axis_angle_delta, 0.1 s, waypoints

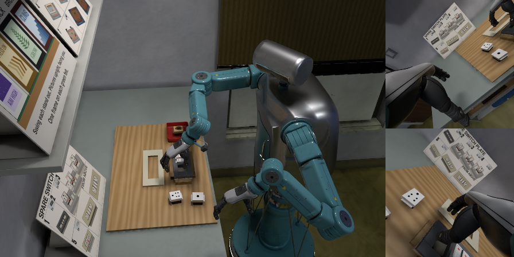R 527 70 912, -1 -1 -100, 99 10 -1, 59, tips 15 10 124, 21 83 126, 4 84 125. L 353 418 1011, 0 0 -100, -100 0 0, 96, tips 15 12 123, 21 -106 124, 4 -106 125. Base. Camera 594 1279 2048, -9 -79 -61, -99 11 1

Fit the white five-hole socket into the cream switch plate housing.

right position: 0.6 5.6 0.1; rotation: 0.49 -0.64 -0.59 0.9; gripper: 5.9; thumb: 0.0 0.0 0.0; index: 0.0 0.1 0.0; middle: 0.0 0.0 0.0
left position: 0.0 0.0 0.0; rotation: -0.95 -0.27 -0.13 0.1
base: 0.0 0.0 0.0
